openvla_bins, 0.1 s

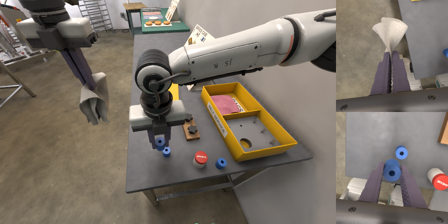R -26 103 411, -1 67 74, 98 -13 12, 31. L -243 -84 386, 0 67 74, 100 -3 3, 4. Base. Head 0 48. Camera 503, 0 -67 -74

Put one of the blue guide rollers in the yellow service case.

146 123 132 128 128 128 41 128 128 128 128 128 128 0 128 128 128 128 128
